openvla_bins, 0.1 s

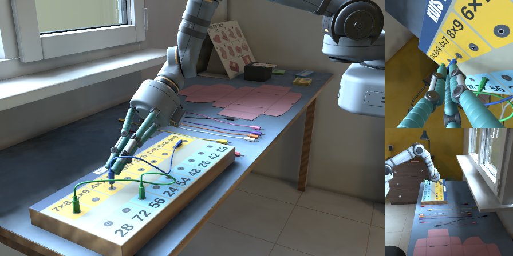R -160 80 767, -46 80 -38, 40 57 72, 7. Camera 430, 0 -94 -35

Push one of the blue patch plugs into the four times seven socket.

129 130 129 128 128 128 0
